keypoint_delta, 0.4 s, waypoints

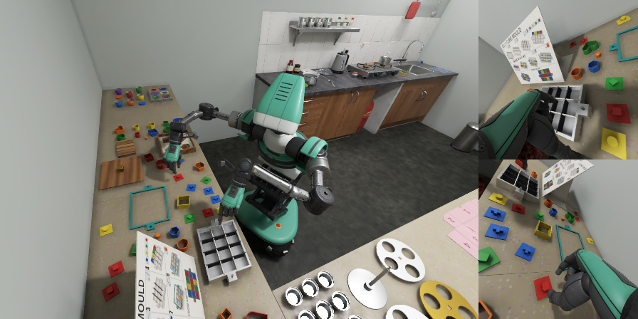R -276 788 842, 1 100 1, -18 1 -98, 19, tips 15 23 124, 16 70 125, 6 44 74, -10 40 66, -21 39 59. L 3 749 553, 1 100 0, 47 -1 88, 72, tips 15 12 123, 15 -106 123, 6 -44 74, -10 -40 66, -21 -39 60. Base. Camera 854, 4 64 77, 100 -7 0

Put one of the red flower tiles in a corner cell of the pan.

R503545504502501505499501496t500500500i500500500m500500500r500500500l500500500 L500500500497501495502501503t500500500i500500500m500500500l500500500 B500500500
